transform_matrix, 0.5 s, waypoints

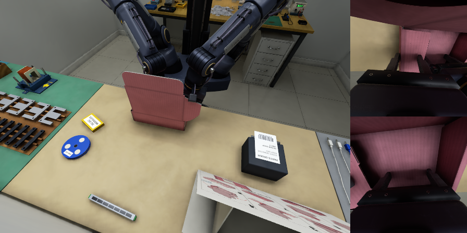R 403 -136 15, 0 0 -100, -9 -100 0, 98. L 444 -10 71, -2 -19 -98, -9 -98 19, 48. Base. Camera 906 7 554, -64 -8 -76, -14 99 2
right matrix: 0.995 -0.095 0.004 0.403 -0.095 -0.995 -0.001 -0.136 0.004 0.000 -1.000 0.015; gripper: 0.098
left matrix: 0.996 -0.090 -0.021 0.444 -0.092 -0.977 -0.192 -0.010 -0.003 0.193 -0.981 0.071; gripper: 0.048
base: 0.000 0.000 0.000

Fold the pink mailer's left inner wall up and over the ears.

right matrix: 0.995 -0.101 0.001 0.403 -0.101 -0.995 -0.001 -0.137 0.001 0.001 -1.000 0.000
left matrix: 0.996 -0.091 -0.008 0.444 -0.091 -0.994 -0.067 -0.009 -0.002 0.067 -0.998 0.058; gripper: 0.035
